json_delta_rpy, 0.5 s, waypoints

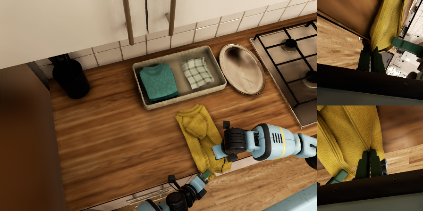R 524 -48 953, -1 -7 -100, -2 -100 7, 4. L 477 40 922, 39 -78 -49, 22 -44 87, 5. Base. Camera 374 281 1944, 40 -13 -91, -29 -96 1

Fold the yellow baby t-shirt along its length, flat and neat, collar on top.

{"right": {"position": {"x": -0.3, "y": -1.8, "z": 1.9}, "rotation": {"roll": 0.6, "pitch": -0.1, "yaw": 0.4}, "grip": 0.06}, "left": {"position": {"x": 0.0, "y": 0.5, "z": 0.0}, "rotation": {"roll": 0.1, "pitch": 0.0, "yaw": 0.1}, "grip": 0.02}}
